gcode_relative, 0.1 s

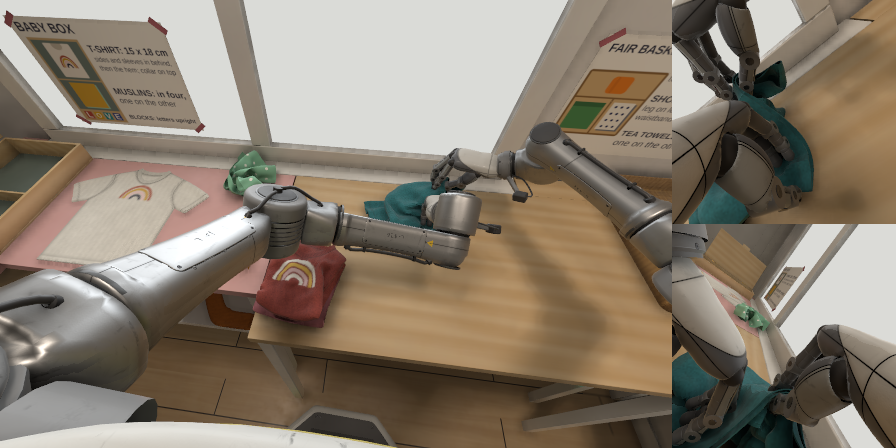R 734 -174 931, 14 44 -88, 26 85 47, 0, tips 17 40 135, 25 55 136, 10 58 137, -11 52 132. L 638 -177 857, 3 0 -100, -100 -1 -3, 30, tips 15 -27 134, 25 -73 136, 6 -74 135, -11 -73 132. Base. Head 9 52. Camera 131 9 1485, 61 9 -79, 15 -99 0

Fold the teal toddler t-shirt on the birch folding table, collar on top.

T1 G91 G1 X0.0 Y0.0 Z0.0 A0.0 B0.0 C0.0 S0.0
T2 G91 G1 X0.0 Y0.0 Z0.0 A0.0 B0.0 C0.0 S21.3
T2 M100 (index) 0.0 1.2 0.0
T2 M100 (ring) 0.0 1.2 0.0
